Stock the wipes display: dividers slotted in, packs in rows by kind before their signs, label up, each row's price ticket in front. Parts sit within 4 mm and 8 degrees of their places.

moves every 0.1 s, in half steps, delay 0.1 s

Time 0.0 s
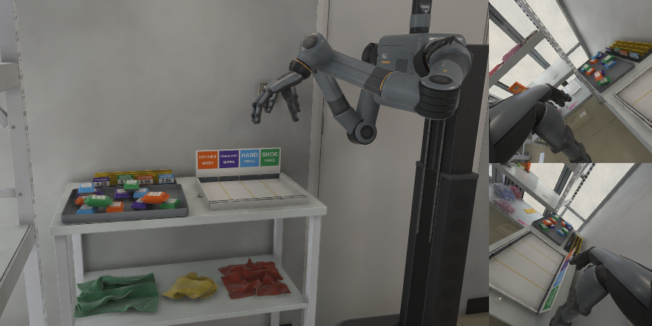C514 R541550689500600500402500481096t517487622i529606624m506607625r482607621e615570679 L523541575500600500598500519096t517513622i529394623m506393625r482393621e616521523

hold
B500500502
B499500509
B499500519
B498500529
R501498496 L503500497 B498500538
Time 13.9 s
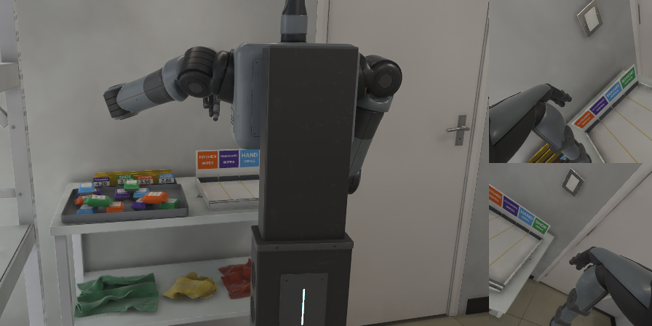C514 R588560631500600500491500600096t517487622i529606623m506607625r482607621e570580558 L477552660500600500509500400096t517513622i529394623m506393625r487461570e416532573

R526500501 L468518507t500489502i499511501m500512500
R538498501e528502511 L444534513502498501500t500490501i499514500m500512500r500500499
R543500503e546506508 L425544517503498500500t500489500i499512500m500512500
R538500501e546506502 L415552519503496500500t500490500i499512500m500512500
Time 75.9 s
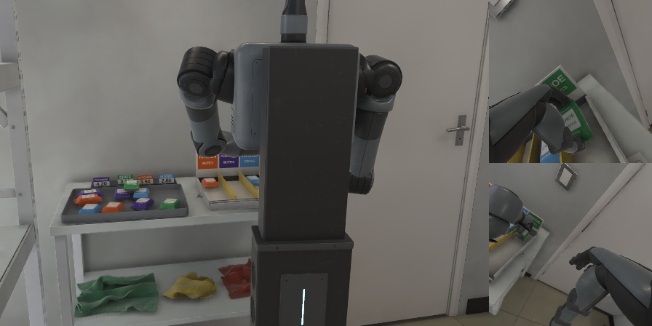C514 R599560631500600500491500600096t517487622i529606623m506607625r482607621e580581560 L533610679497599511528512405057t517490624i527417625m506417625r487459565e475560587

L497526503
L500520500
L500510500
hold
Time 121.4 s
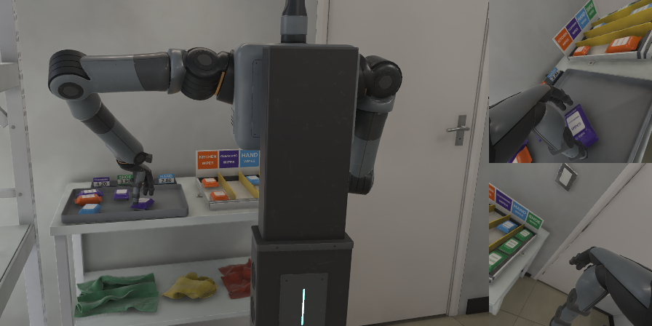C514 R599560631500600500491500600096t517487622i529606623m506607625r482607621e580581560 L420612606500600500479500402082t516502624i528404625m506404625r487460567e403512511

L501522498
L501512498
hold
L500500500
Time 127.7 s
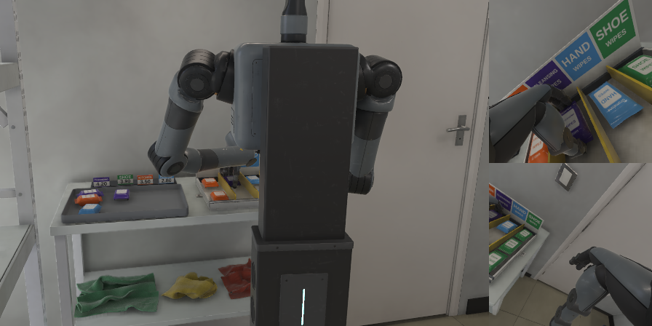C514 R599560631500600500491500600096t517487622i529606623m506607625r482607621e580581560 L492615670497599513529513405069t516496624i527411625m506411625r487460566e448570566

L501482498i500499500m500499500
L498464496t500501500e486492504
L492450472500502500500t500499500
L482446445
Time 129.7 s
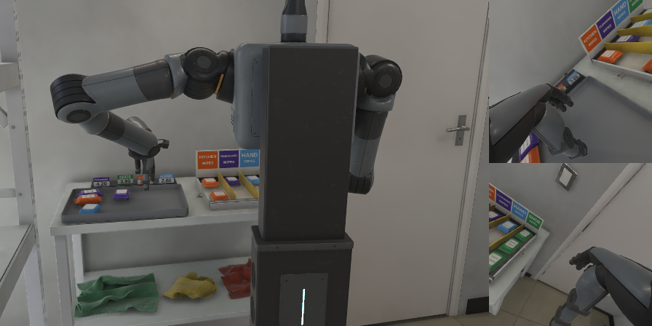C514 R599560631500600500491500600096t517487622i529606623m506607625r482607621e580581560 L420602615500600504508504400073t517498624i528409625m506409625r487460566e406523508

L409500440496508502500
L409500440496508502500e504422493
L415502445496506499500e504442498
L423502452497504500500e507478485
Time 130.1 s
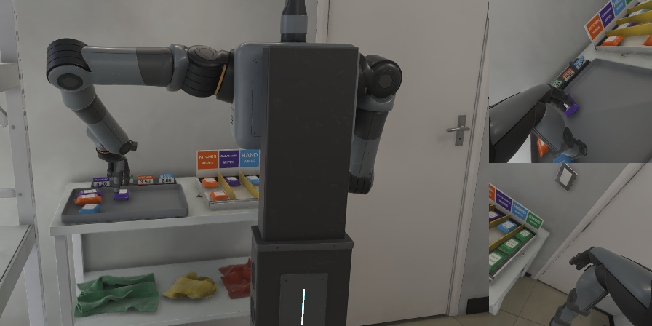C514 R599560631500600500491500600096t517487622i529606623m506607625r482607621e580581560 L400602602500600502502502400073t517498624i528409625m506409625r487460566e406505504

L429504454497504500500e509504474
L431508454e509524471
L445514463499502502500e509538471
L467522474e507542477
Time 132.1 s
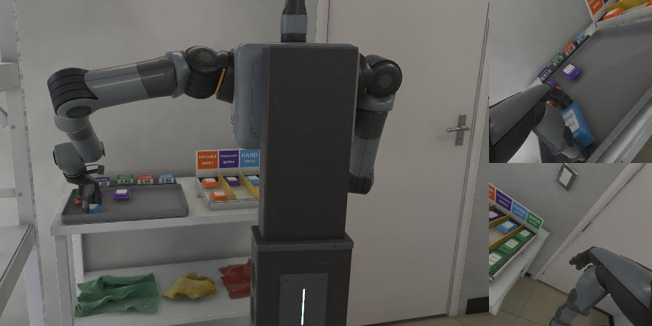C514 R599560631500600500491500600096t517487622i529606623m506607625r482607621e580581560 L383618590500600500500500400084t517504624i528403625m506403625r487460566e409520498

hold
Lt500495500i500505500m500505500
L500502500t500490500i499511500m500511500
Lt500489500i499511500m500512500
Lt500499500i500499500m500501500
Lt500495500i500502500m500502500r500500498
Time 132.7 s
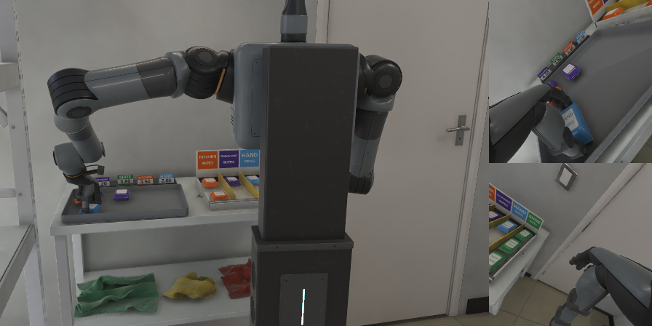C514 R599560631500600500491500600096t517487622i529606623m506607625r482607621e580581560 L383618590500600499500499400065t517495624i527413625m506413625r487460566e409520498

Lt500495500m500502500r500500497
hold
L498496499t500496500i500502500r500500497
L500480500t500496500i500503500m500503500r500500497
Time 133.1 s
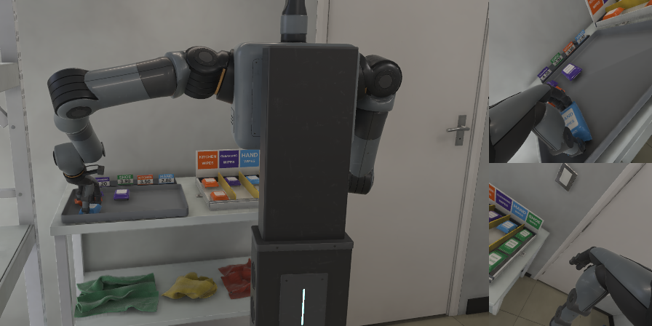C514 R599560631500600500491500600096t517487622i529606623m506607625r482607621e580581560 L383618590500600500500500400063t517493624i527413625m506414625r487459564e409520498

L503462503t500496500
L519440509t500496500i500503500m500503500r500499498e512492474
L537428516501500498500t500496500i500503500m500503499r500499498e528524455
L563444528t500496500m500503499e531554464
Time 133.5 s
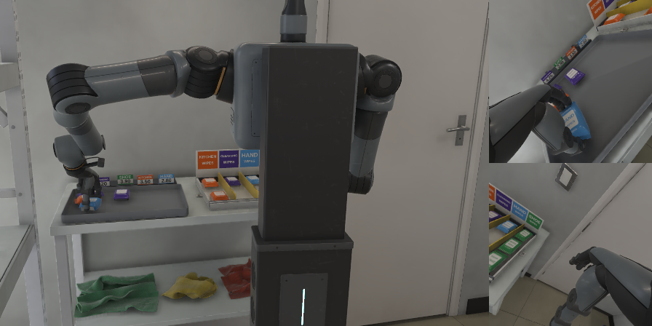C514 R599560631500600500491500600096t517487622i529606623m506607625r482607621e580581560 L384610591500600499500499400059t517491624i527415625m506415625r487459561e410517495

L587470540500496500500t500496500i500503500e523554483
L599488548t500496500m500503500e513548500
L602496551500496500500e509550511
L603500549500496500500t500498500m500502500r500500501e510558519
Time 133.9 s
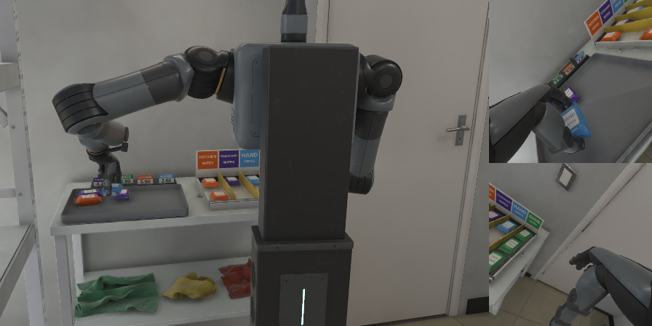C514 R599560631500600500491500600096t517487622i529606623m506607625r482607621e580581560 L401602598500600500502500400057t517490624i527417625m506417624r487458559e415528490

L604500548502494501500r500500502e512562526
L603500546503494500500t500499500i500501500r500501503e511562533
L601498548501496498500m500501500e512566542
L600498549501496498500r500501502e514566551
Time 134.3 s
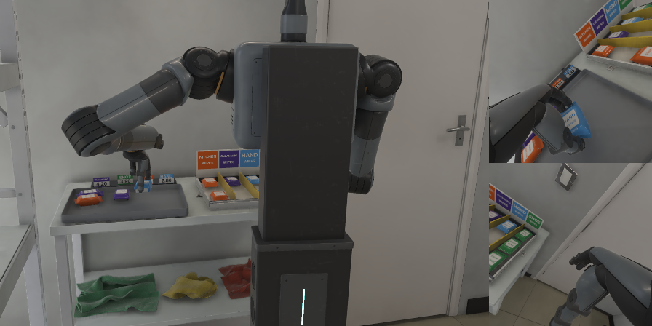C514 R599560631500600500491500600096t517487622i529606623m506607625r482607621e580581560 L423602608500600500506500400056t517490624i527417625m506418624r487459561e417541495

L603500549500494500500t500499500r500500502
L601500548500494500500
L601500548500496500500m500501500
L601500548501496498500r500500501
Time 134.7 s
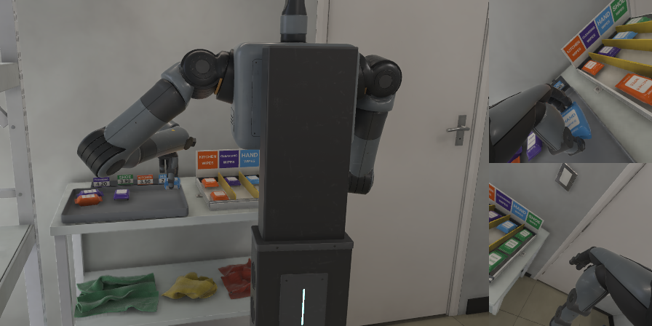C514 R599560631500600500491500600096t517487622i529606623m506607625r482607621e580581560 L445602619500600500510500401058t517491624i527417625m506417625r487459564e421555508

L601500548501494498500
L601498548500494500500
L601500548500496500500t500497500
L603500546500496500500
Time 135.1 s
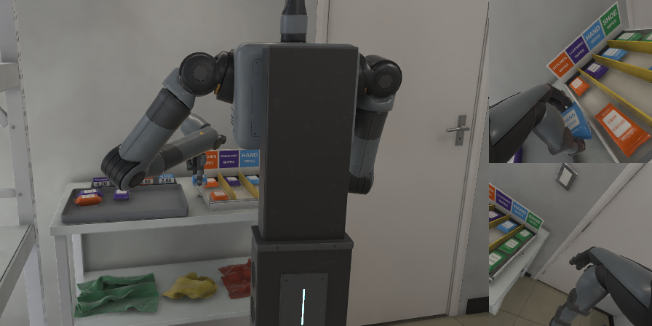C514 R599560631500600500491500600096t517487622i529606623m506607625r482607621e580581560 L470602631500600500514500401058t517491624i527417625m506417625r487459565e432570530

L603500546501494498500
L601498548501494498500
L601500548500496500500e563516583
L601500548500496500500e564508582
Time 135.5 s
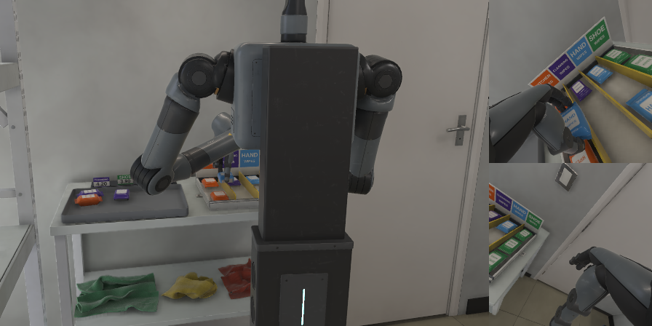C514 R599560631500600500491500600096t517487622i529606623m506607625r482607621e580581560 L492602641500600500519500402058t516491624i527417625m506417625r487459565e446576547

L600500546t500498500
L590502543
L578506535
L553512524e528488538
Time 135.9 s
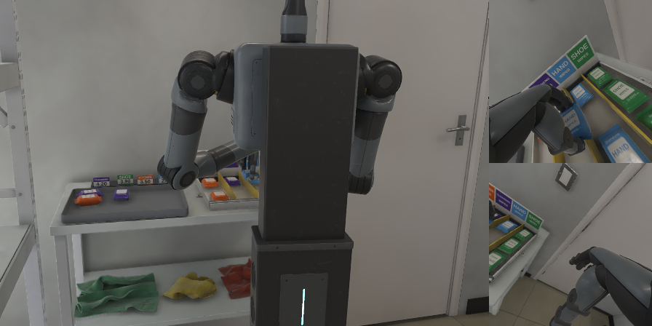C514 R600560631500600500491500600096t517487622i529606623m506607625r482607621e580581560 L513603650500600500520500402058t516491624i527417625m506417625r487459565e460576561

L528514514503498500500e509490523
L509510505
L502504501
L500500500
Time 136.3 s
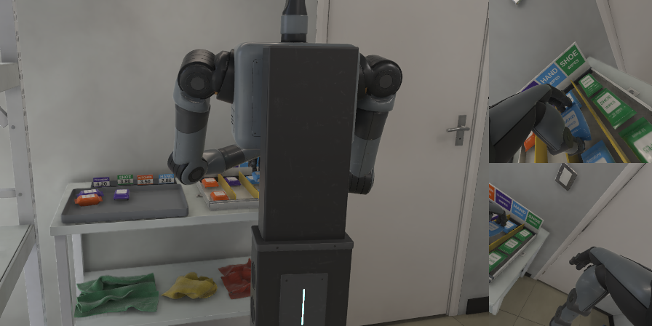C514 R599560631500600500491500600096t517487622i529606623m506607625r482607621e580581560 L519605653500600501521501402058t516491624i527417625m506417625r487459565e462575564

hold
hold
hold
hold
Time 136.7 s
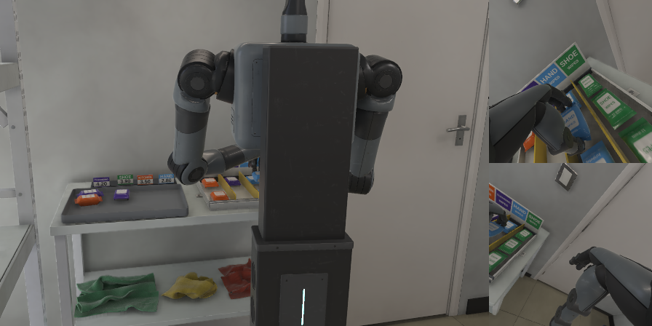C514 R599560631500600500491500600096t517487622i529606623m506607625r482607621e580581560 L519605653500600501521501402058t516491624i527417625m506417625r487459565e462575564

L498518499498500499500
L498538499
L499544502497500500500
L498538506
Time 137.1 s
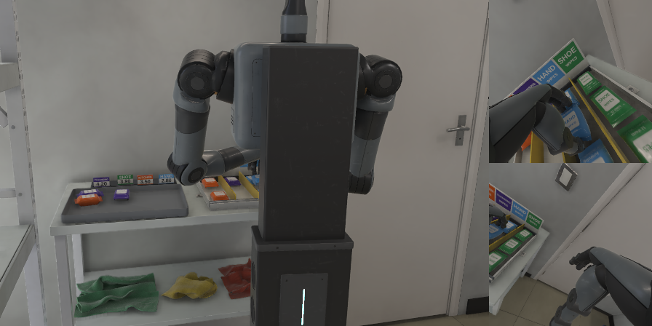C514 R599560631500600500491500600096t517487622i529606623m506607625r482607621e580581560 L519609653501600500521500402058t516491624i527417625m506417625r487459565e462575563

L498528509
L496522507
L499512504
hold
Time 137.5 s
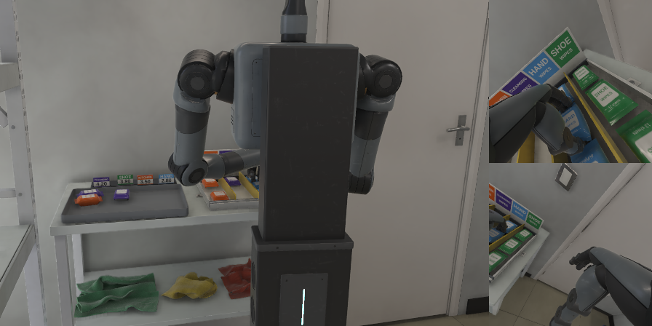C514 R599560631500600500491500600096t517487622i529606623m506607625r482607621e580581560 L518616654500600499521499402058t516491624i527417625m506417625r487459565e462575563

hold
hold
L499500502
hold
hold
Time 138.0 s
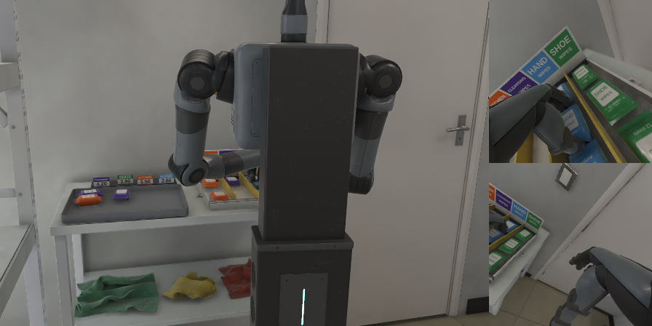C514 R599560631500600500491500600096t517487622i529606623m506607625r482607621e580581560 L518616655500600500521499402058t516491624i527417625m506417625r487459565e462575563

hold
Lt500499500i500499500m500499500
L502502501t500503500i500495500m500495500r500500501
Lt500508500i501491500m500490500r500500502
L501500498t500508500i501491500m500490500
L501500496t501507500m500491500
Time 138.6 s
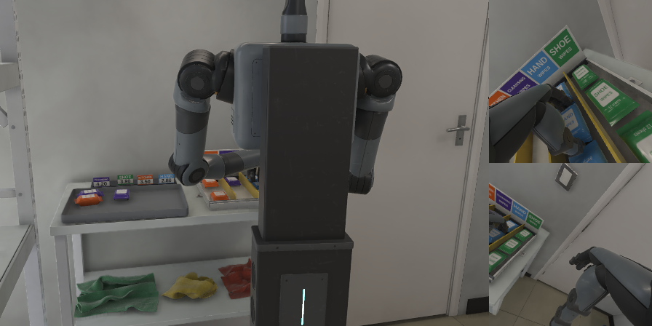C514 R599560631500600500491500600096t517487622i529606623m506607625r482607621e580581560 L518617655500600500521500402067t516495624i527412625m506413625r487459566e463575563

L500500494t501503500
Lm500496500
L501498498
L501482498m500499500
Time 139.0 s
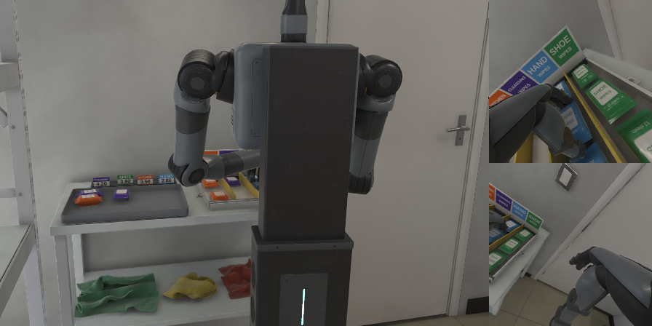C514 R599560631500600500491500600096t517487622i529606623m506607625r482607621e580581560 L518617654500600500521500402079t517501624i528406625m506404625r487459567e462576562

L498462499m500501500
L481442497m500502500e482494506
L460434492
L429452484
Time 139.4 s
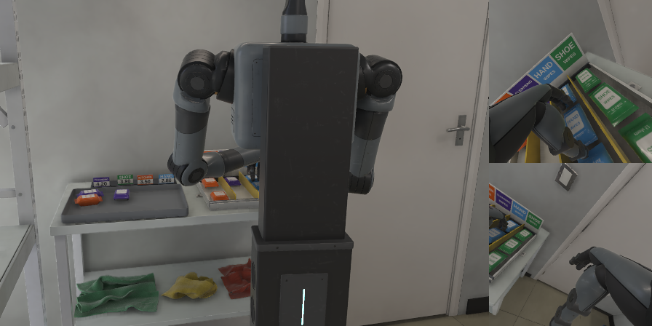C514 R600560631500600500491500600096t517487622i529606623m506607625r482607621e580581560 L516607654500600500521500402079t517501624i528406625m506405625r487459567e459575563

L403478477m500501500
L392492475
L389496476e428490446
L390500474
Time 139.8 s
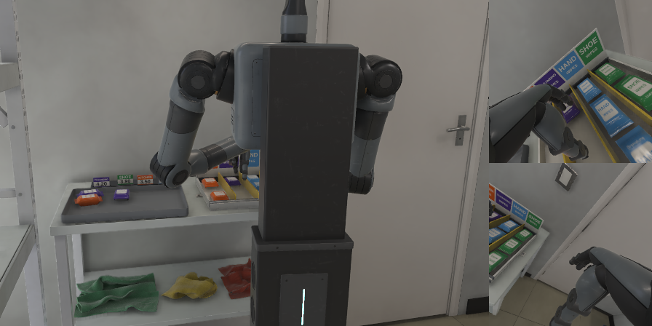C514 R599560631500600500491500600096t517487622i529606623m506607625r482607621e580581560 L498602650501600500521500402079t517501624i528406625m506405625r487459567e449575555

L392500475500502500500
L392500475
L392500475
L392500475
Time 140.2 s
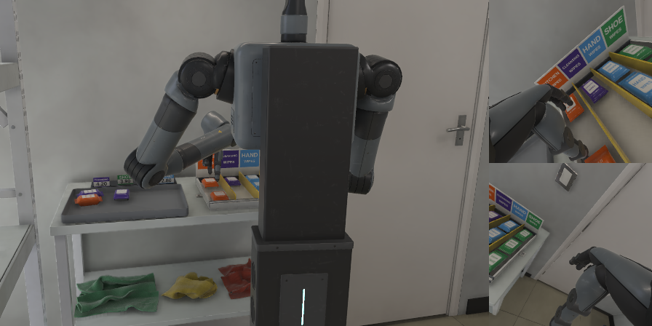C514 R599560631500600500491500600096t517487622i529606623m506607625r482607621e580581560 L472602644501600500520500402079t517501624i528406625m506406625r487459567e432570539

L392498478
L391500477499502502500e452460448
L392500475e455458451
L392498475e462460452
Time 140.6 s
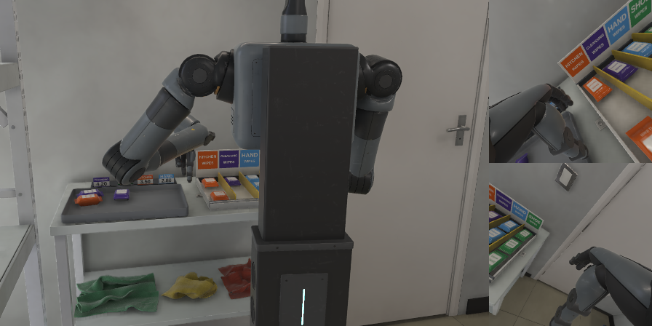C514 R599560631500600500491500600096t517487622i529606623m506607625r482607621e580581560 L448602639500600499519499402079t517501624i528406625m506406625r487459567e422562528

L392498475e470462455
L392500475e471460460
L392500475
L391500477
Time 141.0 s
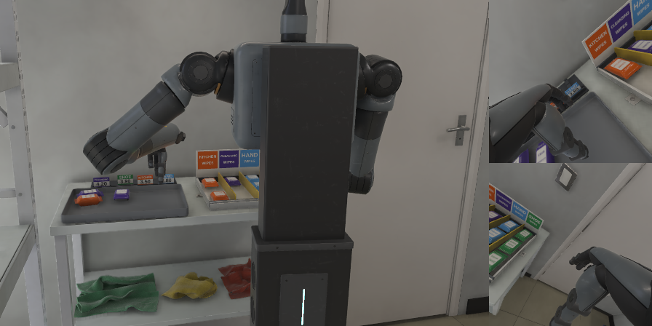C514 R599560631500600500491500600096t517487622i529606623m506607625r482607621e580581560 L427602634501600500519499402079t517501624i528406625m506406625r487459567e417556521

L393502477502500501500
L405506479
L421512482500500500500
L447520488
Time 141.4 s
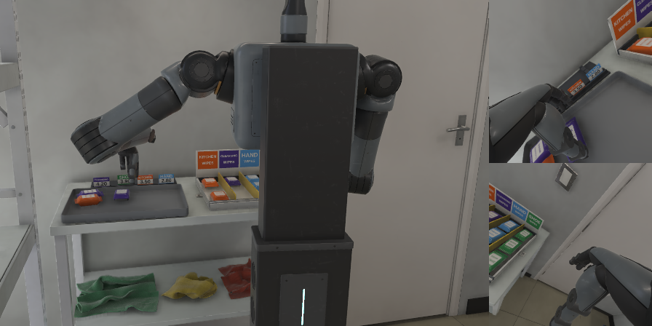C514 R599560631500600500491500600096t517487622i529606623m506607625r482607621e580581560 L403603629500600500518500402079t517501624i528406625m506406625r487459567e413547515

L473522495
L491514498
hold
hold
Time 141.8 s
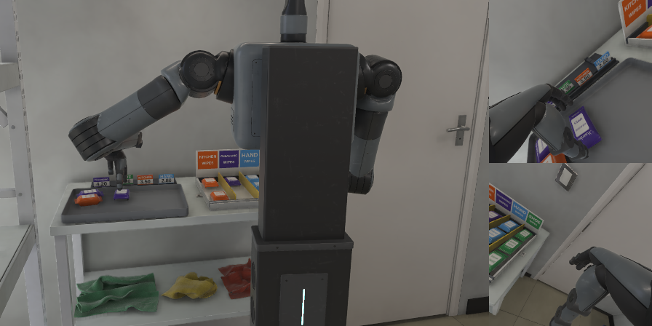C514 R599560631500600500491500600096t517487622i529606623m506607625r482607621e580581560 L397607628501600500518500402079t517501624i528406625m506406625r487459567e413547515

hold
hold
L502518501500502500500t500503500i500497500m500497500
L503536500501502498500
L501540498
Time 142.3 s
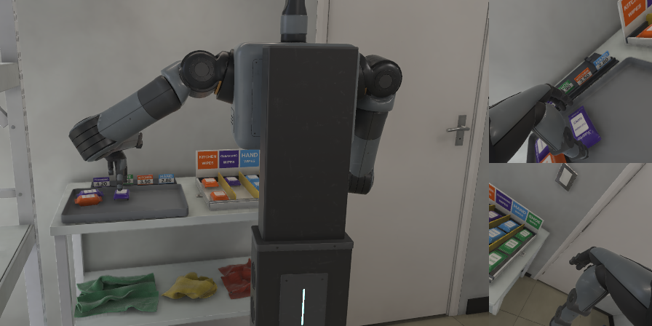C514 R599560631500600500491500600096t517487622i529606623m506607625r482607621e580581560 L397608628500600500518500402080t517502624i528406625m506405625r487459567e413548516

L501538498
L501532498
L501524498
L500512500
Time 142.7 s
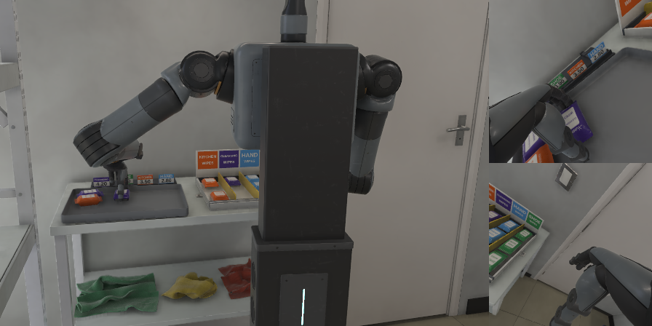C514 R599560631500600500491500600096t517487622i529606623m506607625r482607621e580581560 L398616628501600500518500402085t517504624i528403625m506403625r487459567e415551516

L500504500
hold
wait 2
L498500499t500495500i500505500m500505500
Lt500490500i499510500m500511500
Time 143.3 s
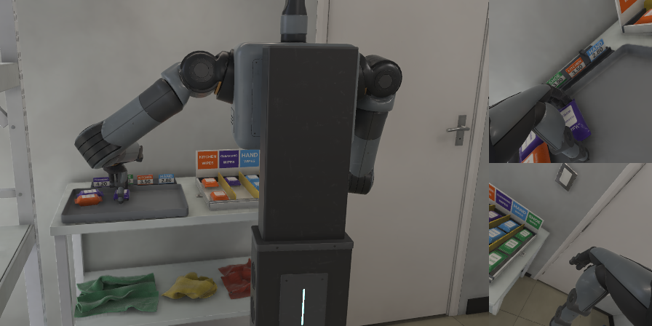C514 R599560631500600500491500600096t517487622i529606623m506607625r482607621e580581560 L398618628501600501518500402085t517504624i528403625m506403625r487459567e415552517

Lt500489500i499511500m500512500
L500502500t500499500i500499500m500500499
Lt500496500i500502500m500502500r500500499
Lt500495500i500503500m500502500r500500497
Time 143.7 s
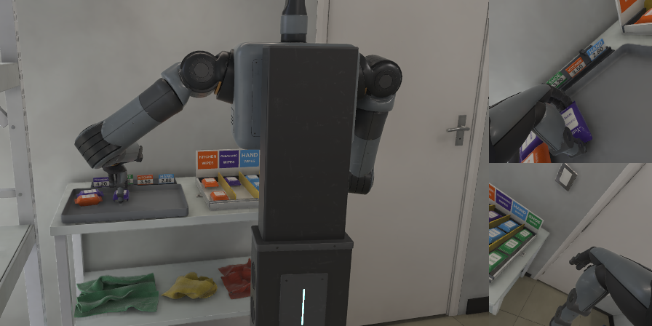C514 R599560631500600500491500600096t517487622i529606623m506607625r482607621e580581560 L398618628501600501518500402069t517496624i527410625m506411624r487459567e415552517

hold
Lr500500497
Lt500496500i500502500m500503500r500500497
L500498500i500502500m500503500
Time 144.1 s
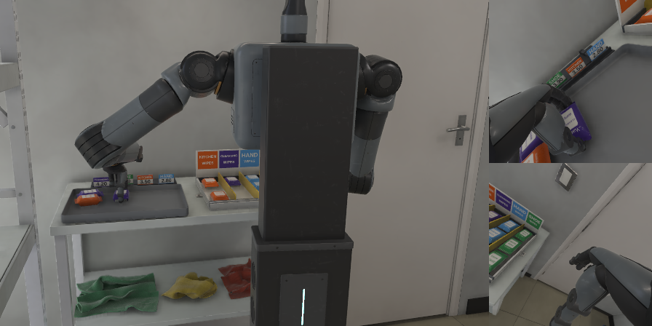C514 R599560631500600500491500600096t517487622i529606623m506607625r482607621e580581560 L398618628501600501518501402062t517492624i527414625m506413625r487459563e415552517

L500484500i500503500m500504500r500500497
L500464500t500496500r500499498
L510440501i500503500m500503500
L528428501t500496500i500503500
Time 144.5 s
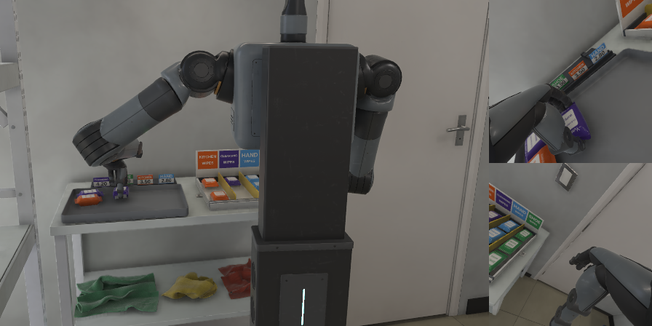C514 R599560631500600500491500600096t517487622i529606623m506607625r482607621e580581560 L398613628501600501518500402059t517491624i527416625m506415625r487459560e414550516

L561442503t500496500m500503500
L591468502498500499500t500496500i500503500
L605486504
L607494505500498500500t500498500r500500501
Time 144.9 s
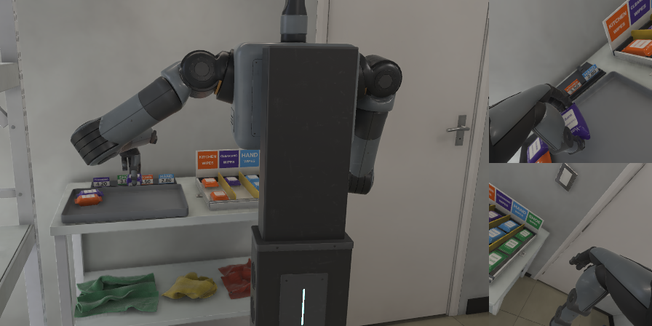C514 R599560631500600500491500600096t517487622i529606623m506607625r482607621e580581560 L412603628501600500518500402056t517489624i527417625m506417625r487458560e414549514

L605498504
L607500502500498500500t500499500i500501500r500501502
L607500502r500501503
L608500503m500501500e525534527
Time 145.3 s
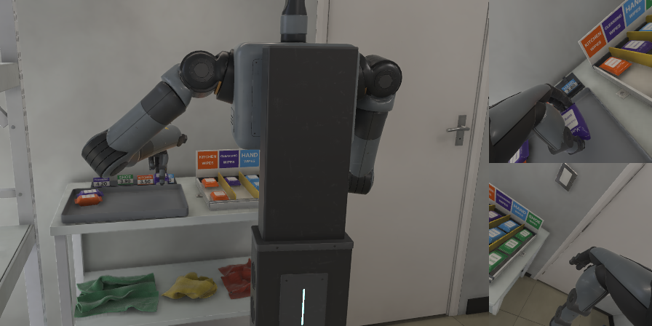C514 R599560631500600500491500600096t517487622i529606623m506607625r482607621e580581560 L438602628501600500520500402057t517490624i527417625m506417625r487459562e421559516

L607500505498498499500r500500502e525534532
L605500504t500499500
L607500502500498500500r500500501
L607500502r500500501
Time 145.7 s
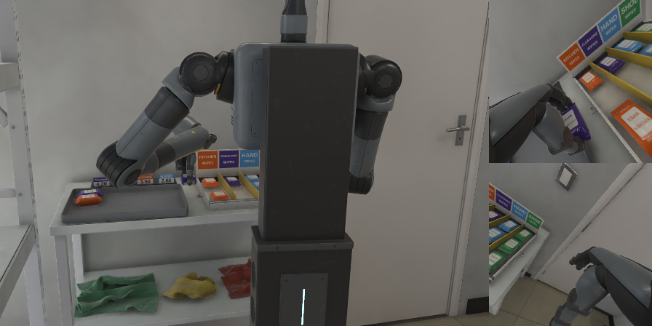C514 R599560631500600500491500600096t517487622i529606623m506607625r482607621e580581560 L458602629501600500521500402057t517491624i527417625m506417625r487459564e426564521

L607500502
L607500502498498499500
L605500504t500497500
L602500504e551526552
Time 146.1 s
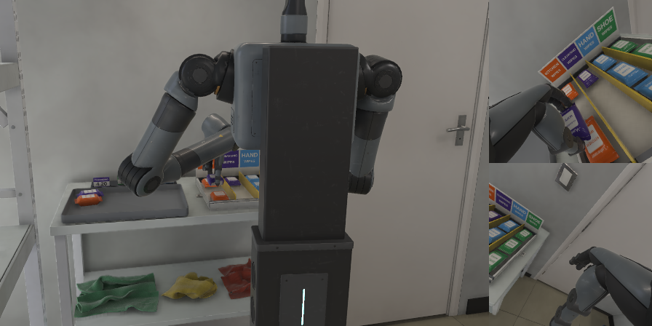C514 R599560631500600500491500600096t517487622i529606623m506607625r482607621e580581560 L482602629501600500522500403058t517491624i527417625m506417625r487459564e436573530

L592504503500500500500e546520545
L578508501e544514535
L552512500500500500500
L528514501
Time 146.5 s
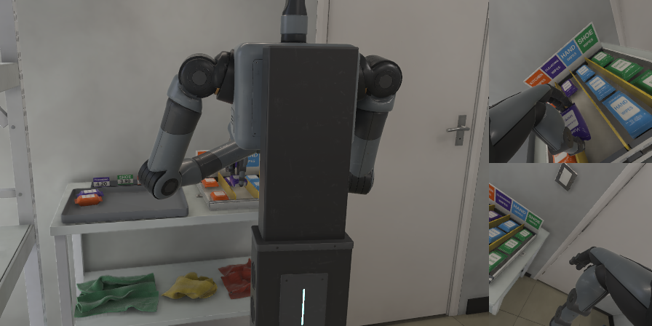C514 R600560631500600500491500600096t517487622i529606623m506607625r482607621e580581560 L500603630501600500522500403058t517491624i527417625m506417625r487459564e446578539

L511510499
L503504500t500498500
hold
hold
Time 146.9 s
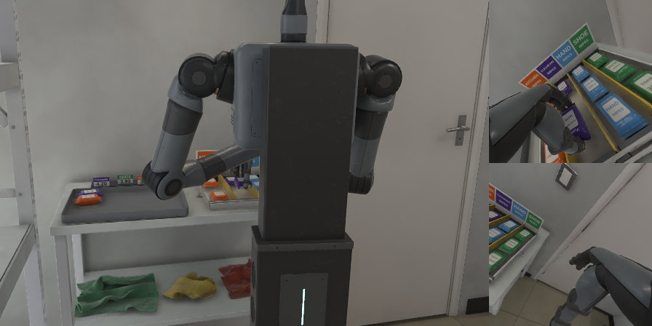C514 R599560631500600500491500600096t517487622i529606623m506607625r482607621e580581560 L503605630501600500522499403058t517491624i527417625m506417625r487459564e449578540

hold
hold
L500518494500498500500
L501536493502498501500
L501542493502498501500
